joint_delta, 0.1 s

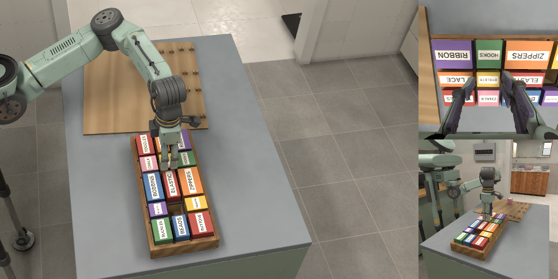R joints -24 108 76 99 -110 -100 101, 651 -232 973, 0 0 -100, 0 -100 0, 53. Torso joints 607. Base. Camera 462 -1129 2136, 21 61 -76, 97 -23 8

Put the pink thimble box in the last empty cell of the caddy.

R491511481492487482493500 B500500500
